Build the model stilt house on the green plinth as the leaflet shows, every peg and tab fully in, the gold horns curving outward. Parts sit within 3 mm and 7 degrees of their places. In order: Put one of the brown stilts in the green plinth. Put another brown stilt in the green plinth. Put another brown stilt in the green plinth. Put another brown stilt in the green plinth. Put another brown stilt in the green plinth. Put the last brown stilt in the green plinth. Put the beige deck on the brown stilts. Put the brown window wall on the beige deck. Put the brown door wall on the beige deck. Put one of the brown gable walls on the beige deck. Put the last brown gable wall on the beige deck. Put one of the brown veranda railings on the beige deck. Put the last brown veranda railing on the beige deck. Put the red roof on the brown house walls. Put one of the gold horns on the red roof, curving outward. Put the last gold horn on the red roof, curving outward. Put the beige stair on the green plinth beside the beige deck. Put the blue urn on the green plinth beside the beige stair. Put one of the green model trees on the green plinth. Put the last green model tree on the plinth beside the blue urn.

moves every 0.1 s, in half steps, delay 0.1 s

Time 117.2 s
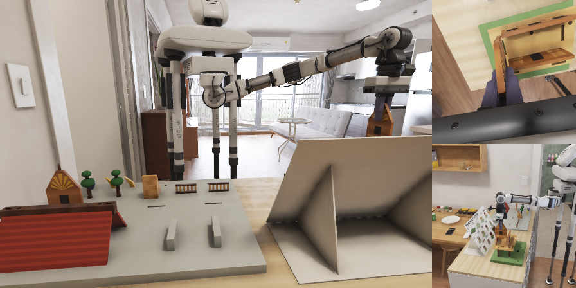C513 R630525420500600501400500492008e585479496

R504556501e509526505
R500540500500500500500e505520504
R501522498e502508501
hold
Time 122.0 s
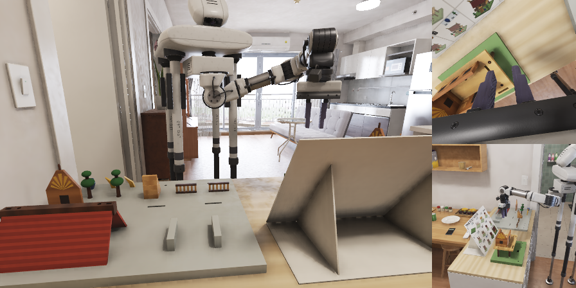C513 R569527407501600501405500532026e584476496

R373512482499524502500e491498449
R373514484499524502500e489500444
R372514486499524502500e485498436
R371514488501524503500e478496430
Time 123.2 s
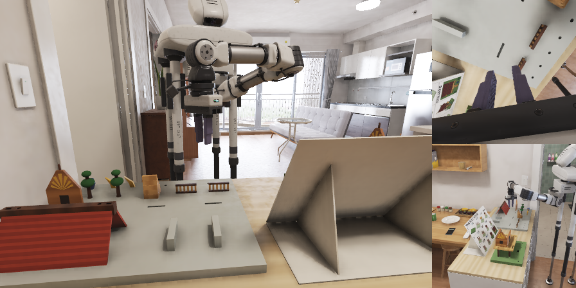C513 R488535399501600501435500576026e564473451

R371512488499524502500e414508420
R373512489500524500500e407510424
R373512489500524500500e403512431
R373512489499524502500e396516437
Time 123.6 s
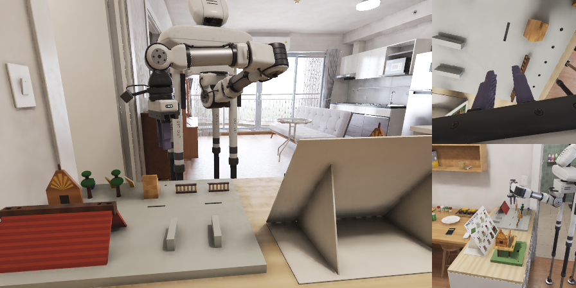C513 R461538396501600501449500586026e546474433

R371514488499524502500e393516447
R374514487499524502500e389518454
R378512488499524502500e388514464
R384512490499522502500
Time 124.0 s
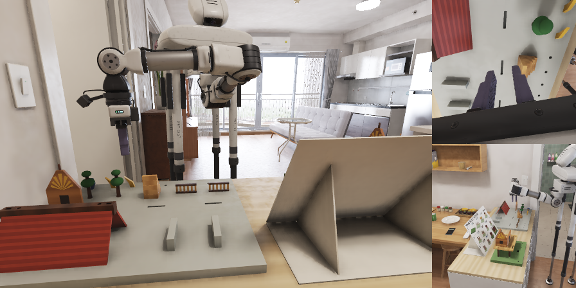C513 R434540394501600501465499594026e522478421

R390510490497520501500
R401510489498520499500
R411510490500518500500e413516495
R421508491499514502500e420510500
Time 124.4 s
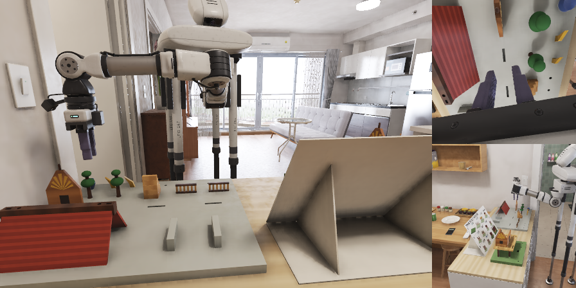C513 R409543392501600501481499598026e495483417

R431506492499512502500e434510504
R439506493499512502500e437512505
R449506494500510500500
R461504496498508499500
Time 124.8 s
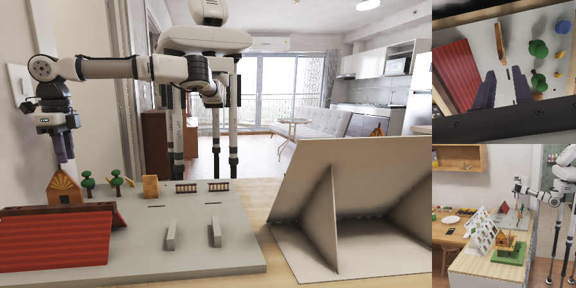C513 R397544391501600501489499599026e484485417

R478502497
hold
hold
hold
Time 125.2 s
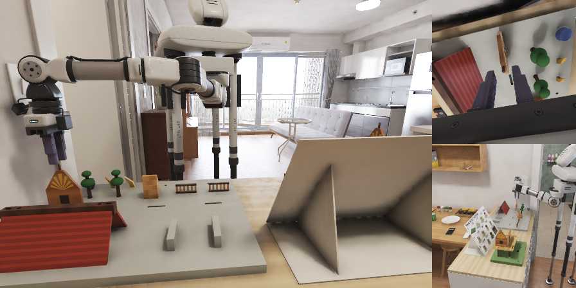C513 R393545390501600501491500600026e478486418

R500526500499500502500
R501554498
R501574498e502532494
R501576498e501530496
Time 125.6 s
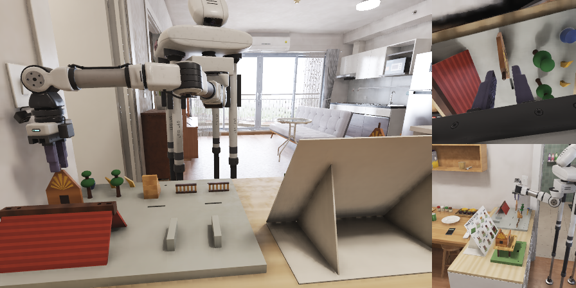C513 R393552390501600500492500600026e478489418

R500562500
R500542500
R500520500
hold
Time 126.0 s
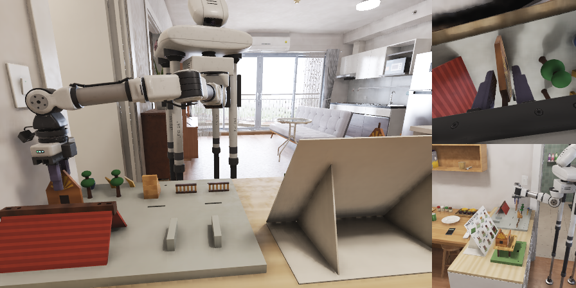C513 R393564390501600500492500600026e478495417

R500500500
R500500500500500500474
hold
hold
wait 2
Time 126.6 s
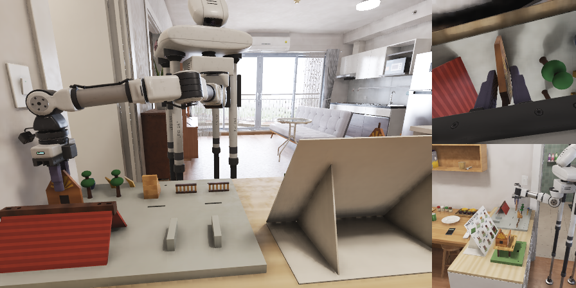C513 R393564390501600500492500600008e478495417

hold
hold
hold
R500482500
R504466501
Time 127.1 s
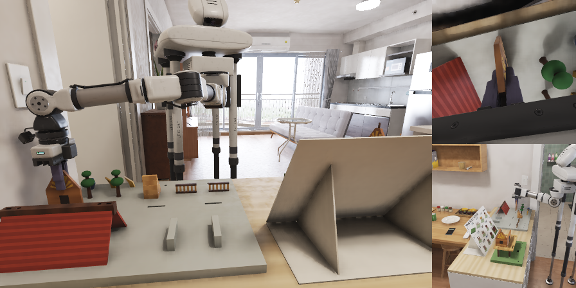C513 R393564390501600500492500600008e478495417

R520458502500496500500
R543460503500490500500e550472495
R578470504500482500500e582468493
R607480507500476500500e611470496
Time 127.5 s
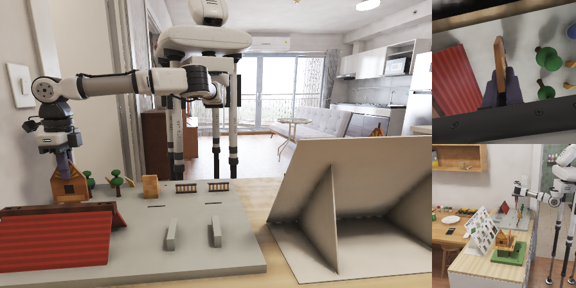C513 R399555390500600500487500599008e483491416

R623486508502472501500e623476502
R627484509502470501500e627476511
R629486510501470498500e622478520
R629486510501472498500e617478529
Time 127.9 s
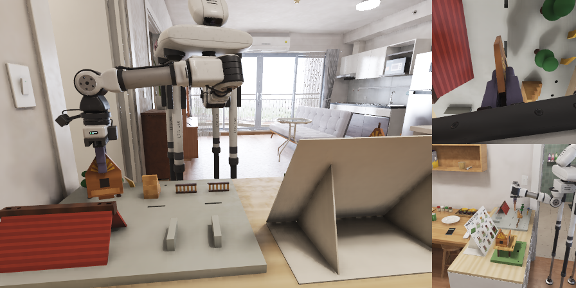C513 R425552392499600500466500594008e509485417

R627486509503472499500e614476539
R627486509502470501500e611478546
R627486509500470500500e609484554
R629486510501470498500e604482563
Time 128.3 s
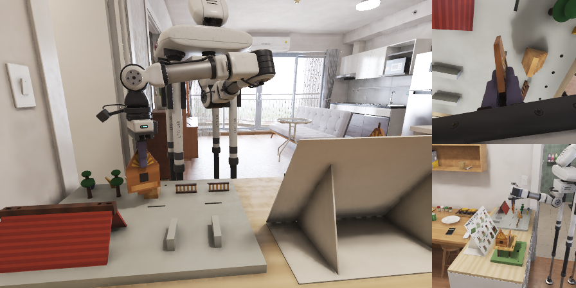C513 R452549394499600500447500585008e533480424

R629486510503472499500e597482569
R627486511502472501500e593484576
R626484513500470500500e586488580
R627486516501470498500e579490586
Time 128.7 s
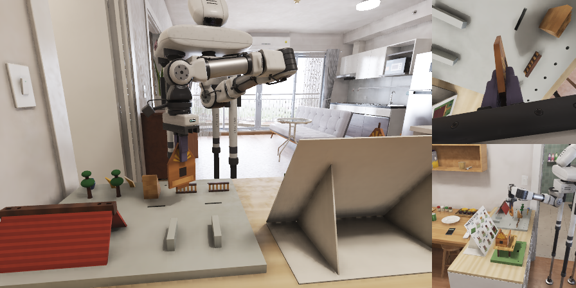C513 R479546396499600500431500572008e555477439

R627486518501470498500e572490590
R627486518500472500500e564490594
R626484520502472501500e556492594
R625486522503470499500e548494593
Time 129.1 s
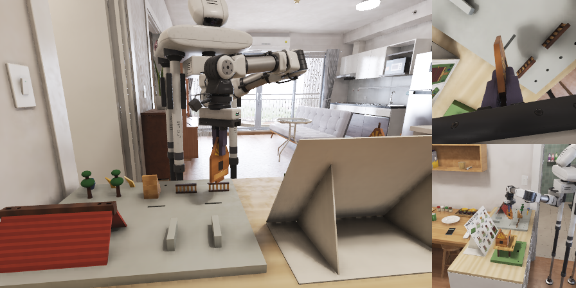C513 R509543400499600500415499553008e574475464

R625486523501470498500e541494595
R624486525500472500500e533498593
R624484525500472500500e528500589
R624486525501470498500e522502583
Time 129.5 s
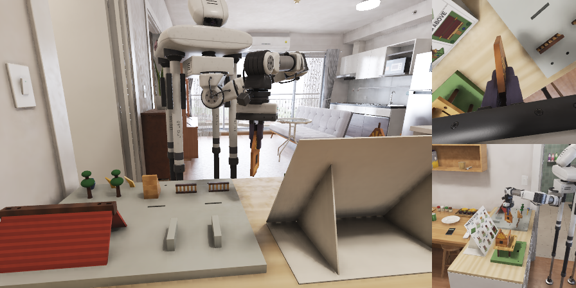C513 R532540405499600500407499536008e580474479

R624486525501470498500e514498574
R624486525500472500500e510500568
R624484525500472500500e506500561
R622486525501472498500e503500549
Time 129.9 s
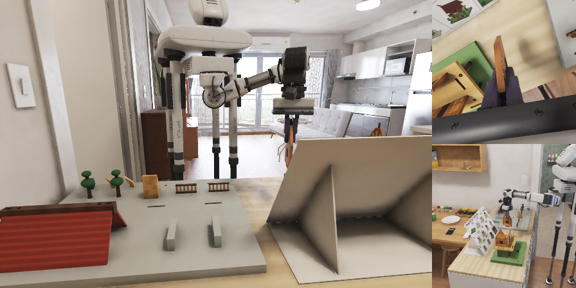C513 R558537410499600500401499516008e584474495

R620486524501472498500e502500540
R612488524500472500500e502504532
R586504519500480500500e502506520
R553520511501488498500
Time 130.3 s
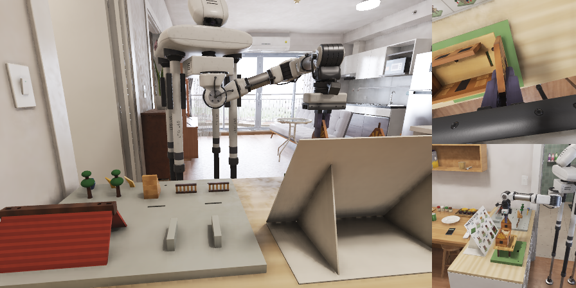C513 R583534415499600500400499495008e584475505

R524518504501494498500
hold
hold
hold
hold
